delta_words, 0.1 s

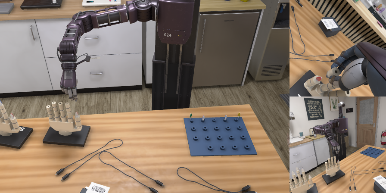R -300 775 948, 0 100 0, 5 0 -100, 10, tips 12 28 104, 20 51 105, 5 50 105, -8 36 47, -18 35 43. Base. Camera 1877, 0 63 77, 100 0 0

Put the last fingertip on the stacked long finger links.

R left 48 up 11 near 6 cw 1 tipleft 1 close 10t501513495i499492497m500495498r500499500l501499500 B500500500
